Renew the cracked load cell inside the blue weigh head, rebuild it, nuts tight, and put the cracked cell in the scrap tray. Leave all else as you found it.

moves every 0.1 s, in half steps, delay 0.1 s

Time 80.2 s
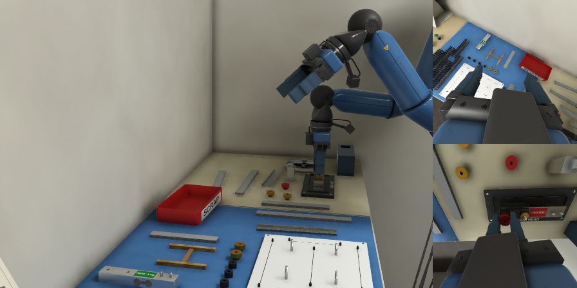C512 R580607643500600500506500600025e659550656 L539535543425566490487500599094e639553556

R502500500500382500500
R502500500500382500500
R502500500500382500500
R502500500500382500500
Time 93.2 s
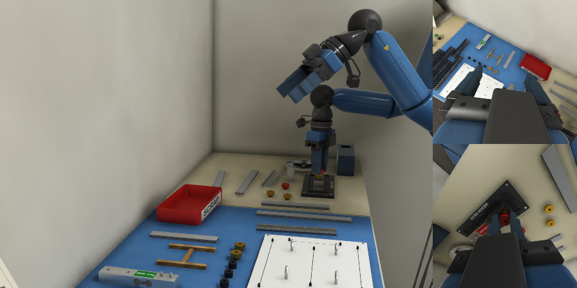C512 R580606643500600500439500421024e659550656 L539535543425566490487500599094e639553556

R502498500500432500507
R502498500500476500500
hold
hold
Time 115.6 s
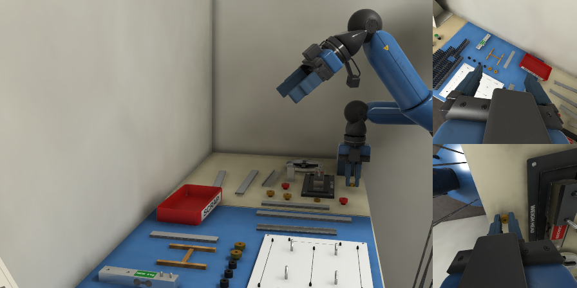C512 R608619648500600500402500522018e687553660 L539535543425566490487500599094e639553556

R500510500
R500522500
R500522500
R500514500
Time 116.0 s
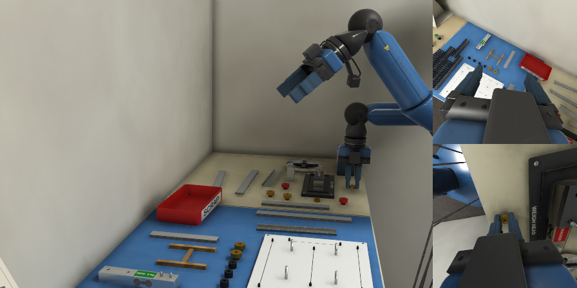C512 R608621648500600500402500522018e686553660 L539535543425566490487500599094e639553556

R500506500
hold
hold
hold
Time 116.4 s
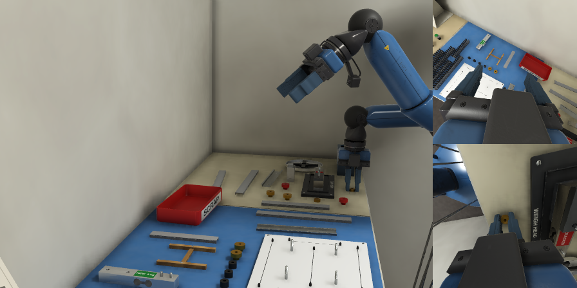C512 R608623648500600500402500522018e686553660 L539535543425566490487500599094e639553556

R500502500500500500510
R500502500500500500508
hold
hold
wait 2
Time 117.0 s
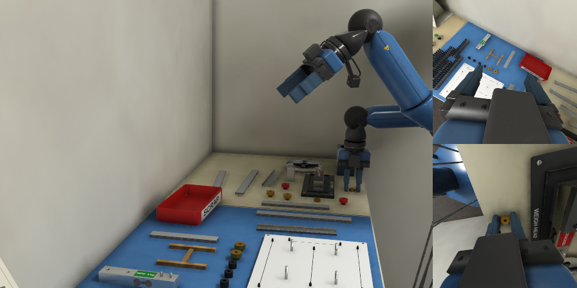C512 R608623648500600500402500522026e686554660 L539535543425566490487500599094e639553556

R500486500
R500464500
R496440501
R488422500
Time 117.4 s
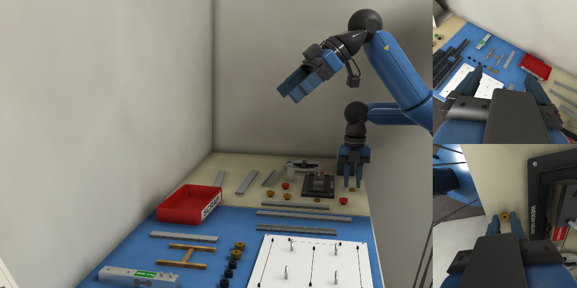C512 R608618648500600500402500522026e686553660 L539535543425566490487500599094e639553556

R467422501500500500517
R439438501
R419462500
R409484501
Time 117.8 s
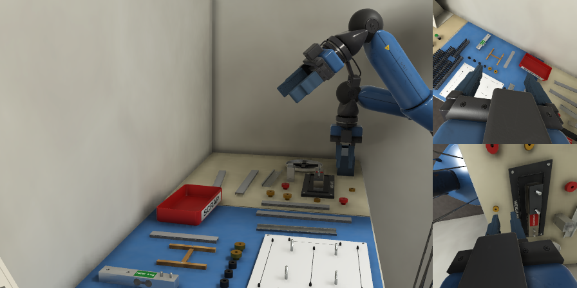C512 R598603648500600500402500522031e679553659 L539535543425566490487500599094e639553556

R417496502
R435498501
R462498501
hold
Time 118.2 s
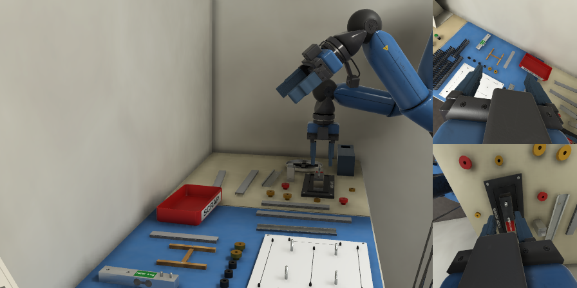C512 R582602648500600500402500522043e662551657 L538535543425566490487500599094e639553556

hold
hold
R500500500
hold
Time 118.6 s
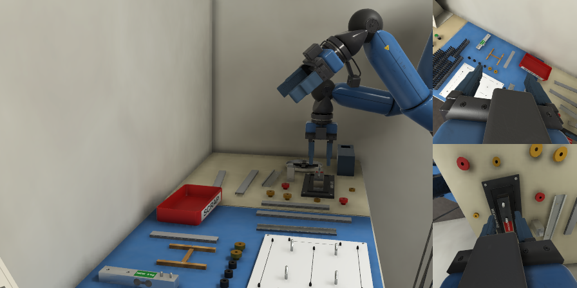C512 R581602648500600500402500522043e660550657 L539535543425566490487500599094e639553556

hold
hold
hold
R500522500
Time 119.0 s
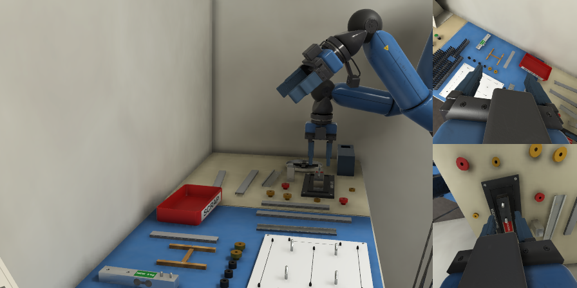C512 R581602648500600500402500522043e660550657 L539535543425566490487500599094e639553556

R500546500
R500550500
R500540500
R500522500
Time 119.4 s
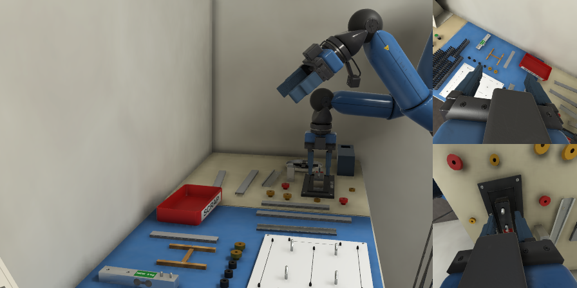C512 R581611648500600500402500522043e660550657 L539535543425566490487500599094e639553556

hold
hold
R500498500500500500460
R500500500500500500460
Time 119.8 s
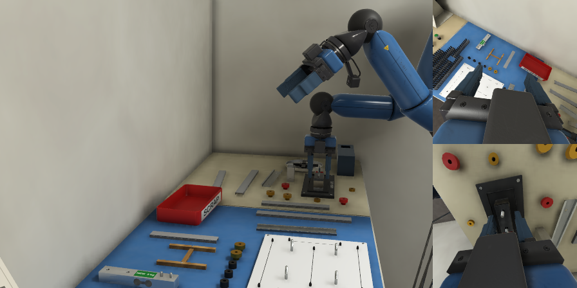C512 R581613648500600500402500522043e660550657 L539535543425566490487500599094e639553556

R500500500500500500460
hold
R500498500500500500470
hold
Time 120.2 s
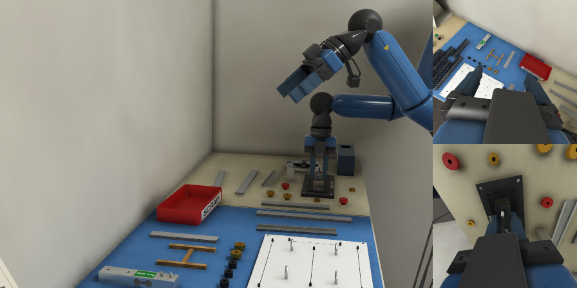C512 R581613648500600500402500522028e660550657 L539535543425566490487500599094e639553556

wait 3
R500500500
hold
hold
R500480500
R500460500
R500450500
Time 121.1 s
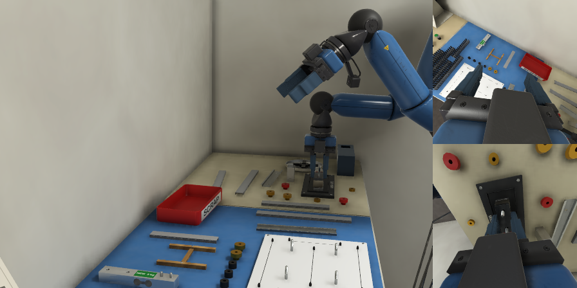C512 R581611648500600500402500522027e660550657 L539535543425566490487500599094e639553556

R502448500
R513442506
R532442515
R559460529
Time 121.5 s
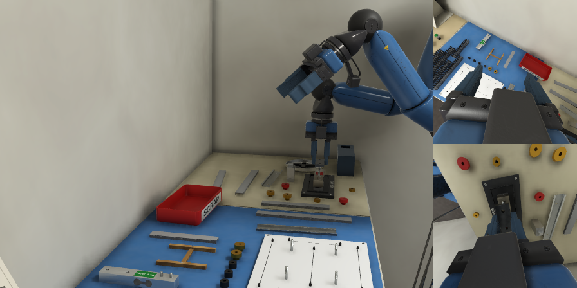C512 R582599649500600500402500522027e661550658 L539535543425566490487500599094e639553556

R581482542
R592498548
R594512548
R585536543
